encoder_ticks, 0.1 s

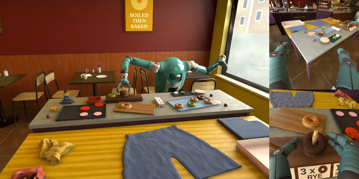R joints 101 123 -94 91 -63 17 -106, 544 -664 954, 82 -14 -56, -9 -99 11, 78, tips 0 -48 146, 12 47 146, -12 47 147. L joints -11 60 82 118 -51 75 -120, 341 435 1089, 72 -61 -32, -64 -77 1, 126, tips 0 75 145, 12 -74 147, -12 -74 147. Torso joints 370. Base. Camera 2092 -844 1514, -93 17 -33, 18 98 0
3197,3443,973,3085,1334,2245,841,78,0,-48,146,12,47,146,-12,47,147,1921,2728,2983,3391,1473,2902,681,126,0,75,145,12,-74,147,-12,-74,147,370,0,0,2048

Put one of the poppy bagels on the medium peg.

3193,3453,1012,3084,1318,2281,860,79,0,-48,146,12,47,146,-12,48,147,1922,2727,2983,3391,1473,2903,681,126,0,75,145,12,-74,147,-12,-74,147,370,0,0,2048
